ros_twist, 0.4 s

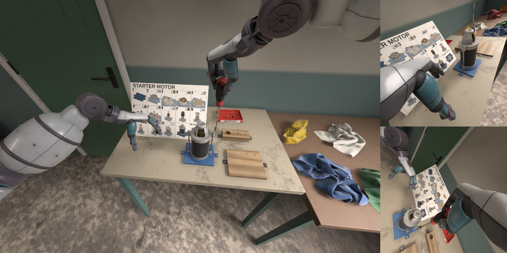R 647 -55 382, 14 -10 -98, 73 69 3, 12, tips 20 37 153, 23 81 155, 9 56 79. L 618 244 126, -18 -25 -95, -81 58 0, 111, tips 21 8 153, 34 -123 155, 9 -124 154. Base. Camera 206 8 609, 73 7 -69, 9 -100 0

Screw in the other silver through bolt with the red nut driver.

right_twist: {linear: {x: -0.004, y: 0.002, z: -0.003}, angular: {x: 0.00, y: 0.00, z: 1.20}}
right_gripper: {position: 0.000}
right_thumb: {thumb_x: 0.000, thumb_y: 0.000, thumb_z: 0.000}
right_index: {index_x: 0.000, index_y: 0.000, index_z: 0.000}
right_middle: {middle_x: 0.000, middle_y: 0.000, middle_z: 0.000}
left_twist: {linear: {x: 0.000, y: 0.000, z: 0.000}, angular: {x: 0.00, y: 0.00, z: 0.00}}
left_gripper: {position: 0.111}
left_thumb: {thumb_x: 0.000, thumb_y: 0.000, thumb_z: 0.000}
left_index: {index_x: 0.000, index_y: 0.000, index_z: 0.000}
left_middle: {middle_x: 0.000, middle_y: 0.000, middle_z: 0.000}
cmd_vel: {linear: {x: 0.000, y: 0.000}, angular: {z: 0.000}}
